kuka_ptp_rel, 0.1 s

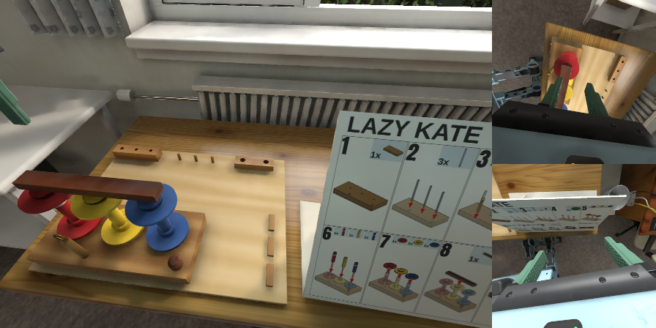R joints 49 115 28 110 -48 115 -147, 320 -418 342, 0 0 -100, 0 -100 0, 110. L joints 159 56 -94 105 114 -107 133, 473 300 248, 0 0 -100, 99 -16 0, 44. Torso joints 247. Base. Head -3 46. Camera 242 -4 408, 69 -3 -72, -5 -100 0

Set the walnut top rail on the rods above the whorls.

END
